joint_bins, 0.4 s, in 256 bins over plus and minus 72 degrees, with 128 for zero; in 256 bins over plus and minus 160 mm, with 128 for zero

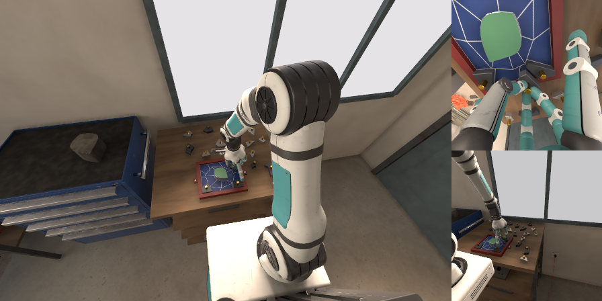R joints -11 22 125 -15 34 90, 485 45 79, 3 -14 -99, 40 -90 14, 6, tips 0 -12 146, 99 -33 140, 7 9 147, -6 8 146, -89 -29 145. Torso joints 725. Base. Camera 17 176 804, 61 -10 -79, -16 -99 0

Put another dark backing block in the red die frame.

129 127 131 128 123 126 0 128 128 128 128 128 128 128 128 128 128 128 128 128 128 128 128 128 128 128
